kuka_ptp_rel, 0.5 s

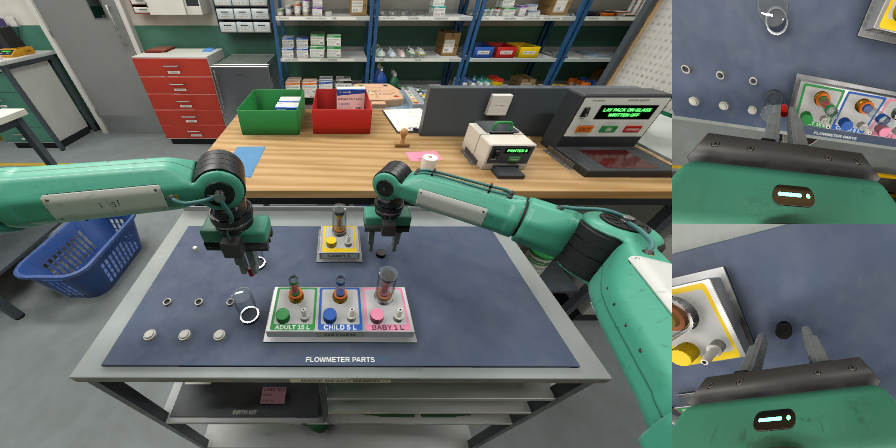R joints 79 28 -85 85 81 -89 57, 647 -126 44, -2 0 -100, -1 -100 0, 52. L joints 99 46 -97 120 -85 87 -107, 488 177 147, 1 1 -100, -1 -100 -1, 11. Torso joints 572. Base. Head 0 41. Camera 140 1 570, 75 0 -66, 0 -100 0

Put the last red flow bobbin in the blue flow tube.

R: PTP_REL {A1 -0.07, A2 0.02, A3 -0.04, A4 0.06, A5 -0.08, A6 0.07, A7 0.05}
L: PTP_REL {A1 1.53, A2 -16.51, A3 2.84, A4 -6.41, A5 3.66, A6 0.85, A7 10.12}
L: GRIP(8.5)
SET_torso({t1 1.1})
